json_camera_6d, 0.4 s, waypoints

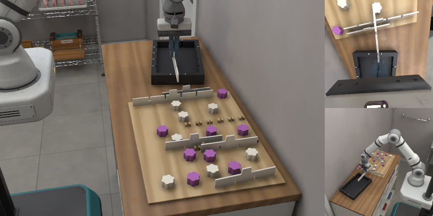R 40 -192 1308, 1 82 57, -100 5 -6, 3. Base. Camera 723, -1 -82 -57
{"arm": {"position": [0.040, -0.192, 1.308], "rotation": [0.078, 0.569, -0.819, -0.997, 0.049, -0.061], "gripper": 0.003}, "base": [0.000, 0.000, 0.000]}

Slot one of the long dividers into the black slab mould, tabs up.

{"arm": {"position": [0.083, -0.258, 1.437], "rotation": [-0.001, 0.574, -0.819, -1.000, 0.007, 0.006], "gripper": 0.000}, "base": [0.000, 0.000, 0.000]}
